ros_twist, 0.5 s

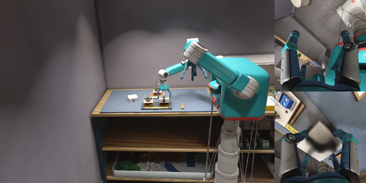R 462 -394 95, 0 1 -100, -100 0 0, 80, tips 0 -47 123, 46 0 123, 0 46 123, -47 0 123. L 270 61 426, 1 50 -87, -1 -87 -50, 126, tips 0 73 123, 73 0 123, 0 -73 123, -73 0 123. Base. Camera 446 1370 864, 13 -92 -37, -99 -11 -7

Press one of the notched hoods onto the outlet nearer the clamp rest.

right_twist: {linear: {x: -0.001, y: -0.001, z: -0.004}, angular: {x: 0.00, y: 0.00, z: 0.00}}
right_gripper: {position: 0.065}
right_thumb: {thumb_x: 0.000, thumb_y: 0.000, thumb_z: 0.000}
right_index: {index_x: 0.000, index_y: 0.000, index_z: 0.000}
right_middle: {middle_x: 0.000, middle_y: 0.000, middle_z: 0.000}
right_ring: {ring_x: 0.000, ring_y: 0.000, ring_z: 0.000}
left_twist: {linear: {x: -0.001, y: 0.000, z: 0.000}, angular: {x: 0.00, y: 0.00, z: 0.00}}
left_gripper: {position: 0.126}
left_thumb: {thumb_x: 0.000, thumb_y: 0.000, thumb_z: 0.000}
left_index: {index_x: 0.000, index_y: 0.000, index_z: 0.000}
left_middle: {middle_x: 0.000, middle_y: 0.000, middle_z: 0.000}
left_ring: {ring_x: 0.000, ring_y: 0.000, ring_z: 0.000}
cmd_vel: {linear: {x: 0.000, y: 0.000}, angular: {z: 0.000}}
